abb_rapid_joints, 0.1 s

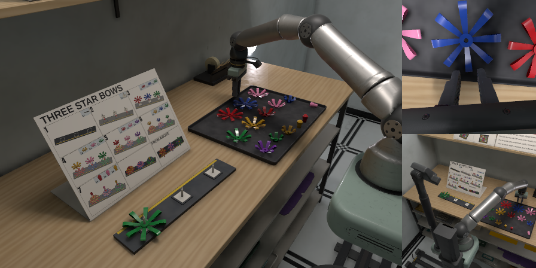R joints 28 62 11 53 -10 66 -28, 681 -270 855, 0 0 -100, -18 98 0, 24. Torso joints 495. Camera 50 863 1455, 49 -68 -53, -81 -59 0
MoveAbsJ [27.7,62.0,11.0,52.8,-10.5,66.0,-28.3], vmax, fine, tool0;
g_MoveTo 24.5;
Set_torso [494.8];

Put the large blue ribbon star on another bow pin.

MoveAbsJ [27.6,62.8,10.9,53.1,-10.5,64.9,-28.2], vmax, fine, tool0;
